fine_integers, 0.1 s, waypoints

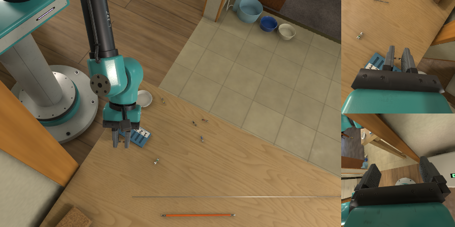R 393 -383 143, 73 40 -56, 18 -90 -41, 94. L 726 -87 44, 40 -56 -72, -81 -59 1, 20. Camera 928 -232 767, -19 38 -91, 79 61 9
39259,-38255,14297,-24313,124,-11279,9400,72612,-8739,4384,23468,-11925,9363,1991

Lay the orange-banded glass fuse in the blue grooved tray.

39267,-38253,14293,-24317,127,-11278,9400,72313,-8381,4601,23935,-10897,9836,1564
